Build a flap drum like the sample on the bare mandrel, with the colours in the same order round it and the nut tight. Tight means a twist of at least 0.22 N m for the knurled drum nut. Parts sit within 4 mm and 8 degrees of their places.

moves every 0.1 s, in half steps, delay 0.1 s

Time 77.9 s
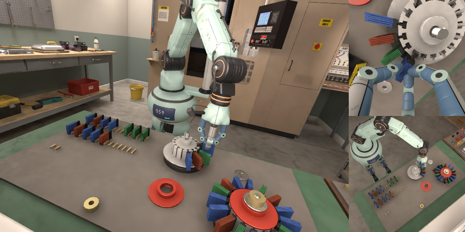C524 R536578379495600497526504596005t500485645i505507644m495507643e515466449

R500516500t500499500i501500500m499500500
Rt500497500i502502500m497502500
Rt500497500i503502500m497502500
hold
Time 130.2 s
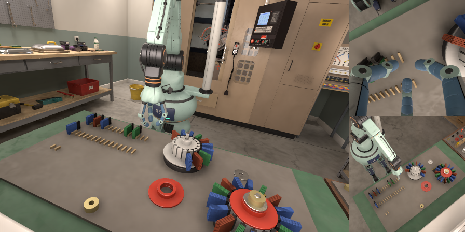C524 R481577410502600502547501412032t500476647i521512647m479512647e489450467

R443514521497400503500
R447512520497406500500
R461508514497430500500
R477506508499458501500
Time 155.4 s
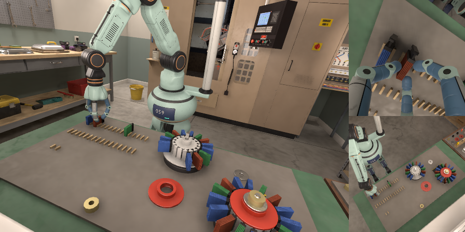C524 R422588431500600500594500466022t500482647i518510646m484509647e461458469

Rt500500499i496498501m505497500
Rt500502499i499500500m502499499
Rt500513494i486492492m515490491
R500498500t500525486i474484480m526484479
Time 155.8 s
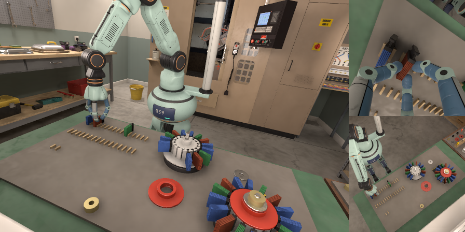C524 R422588431500600500594500466017t500483647i515509647m487508647e461458469

R500482500t500531479i468479471m533479470
R507468496t500531479i476481478m525480476
R536468474500508500500t500531479i475482477m523479478
R565474452503518500500t500530481m526480475
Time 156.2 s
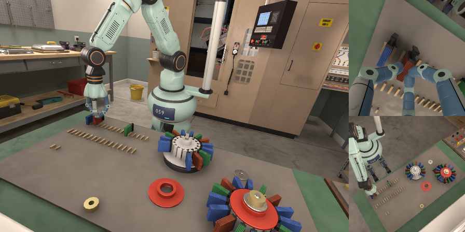C524 R422585431500600500594500466006t500486646i506508642m495508643e463456470

R584476440503522500500t500529481
R588476436501522501500m526480474
R591476433500524500500
R590476435501524499500
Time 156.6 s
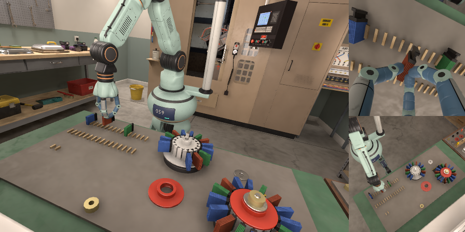C524 R439579419499600501588502452006t500486646i506508642m495508643e472453468

R591478433501524499500
R592478435500524500500
R591480436500524500500
R590480435501524499500
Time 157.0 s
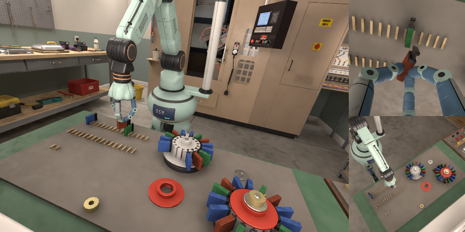C524 R459574405499600502578502437006t500486646i506508642m495508643e481453464

R591480433501524499500
R590482435500524500500
R592486435500524500500
R592492435501524499500
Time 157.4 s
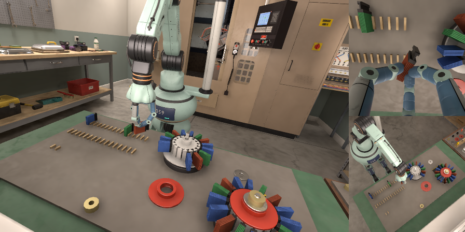C524 R481569389499600503563504423006t500486646i506508642m495508643e491458456

R587496438500522497500
R578498443499520499500
R555500459500514500500
R530502477500508500500
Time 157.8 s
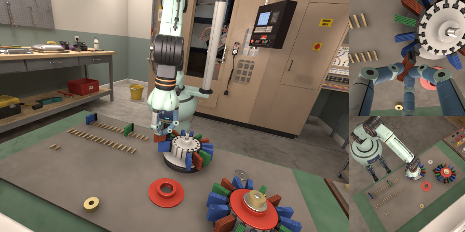C524 R497569377500600504551504414006t500486646i506508642m495508643e496463450

R513502490499504499500
hold
hold
R501504501
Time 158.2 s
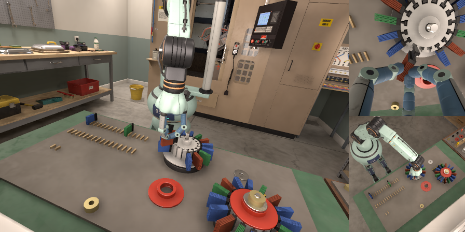C524 R501569374500600504548504412006t500486646i506508642m495508643e498466448

R501508501499500501500
R500508503
R499506501
R500510500
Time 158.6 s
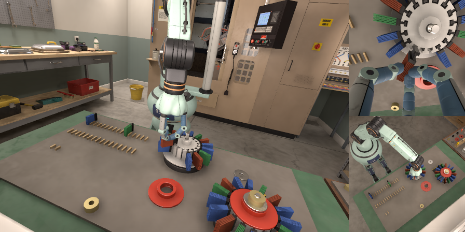C524 R502570374500600503548503412006t500486646i506508642m495508643e498466448

R500516500
hold
R500504500
hold
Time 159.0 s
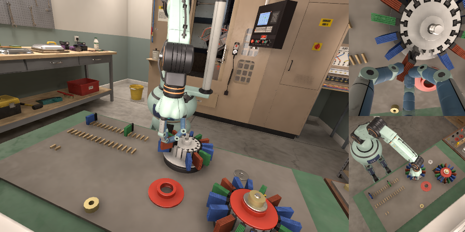C524 R501572374500600503548503412006t500486646i506508642m495508643e498467447

hold
R500514500
R500528500500502500500
R500532500
R500530500500502500500t500523487i481485484m521484482
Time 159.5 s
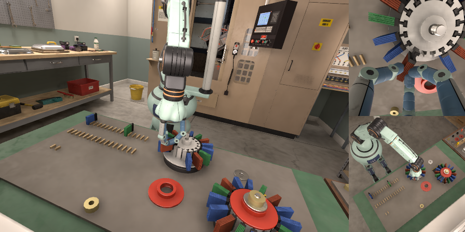C524 R502576374500600504547503412006t500486646i506508642m495508643e498469446

R499524501t500508496i493494495m508494495
R500514500t500499500i501500500m499500500
R501506499t500497500i502502500m497502500
Rt500497500i502501500m497502500
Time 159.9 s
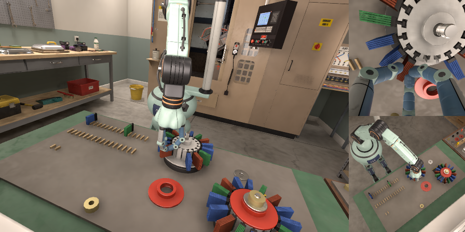C524 R501581374500600504547503412008t500485646i507508643m495508643e498470444

Rt500498499
hold
Ri501500500m498501500
Rt500499501i505501502m495500502
